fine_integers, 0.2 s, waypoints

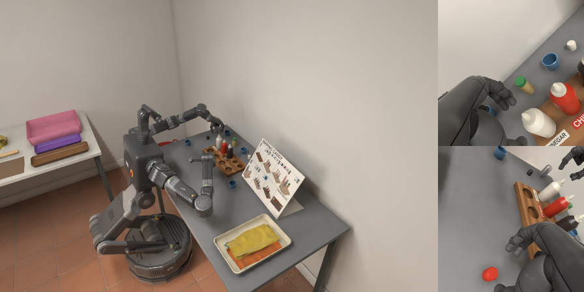R 380 -183 81, 0 0 -100, 51 86 0, 50, tips 15 14 124, 23 79 126, 6 79 125, -10 40 66, -22 39 59. L 617 101 158, 1 -1 -100, -98 18 -1, 48, tips 15 -17 124, 23 -80 125, 6 -80 125, -10 -40 65, -22 -39 59. Base. Camera -231 -1437 1281, 40 71 -58, 86 -50 -2
38008,-18298,8051,8232,30299,1,5002,1511,1431,12425,2335,7923,12553,618,7943,12522,-994,4014,6582,-2158,3930,5925,61690,10089,15805,-20114,24119,-172,4832,1518,-1650,12409,2330,-7962,12505,648,-8002,12471,-979,-4025,6530,-2164,-3927,5906,0,0,0

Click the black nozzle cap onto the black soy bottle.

37975,-18321,8096,8232,30292,-12,5030,1525,1397,12428,2332,7944,12554,614,7963,12526,-995,4013,6590,-2135,3933,5934,61303,15256,15567,-20144,24110,-148,5076,1518,-1352,12450,2333,-7906,12506,635,-7921,12473,-989,-3997,6587,-2061,-3942,5986,-4,-19,0
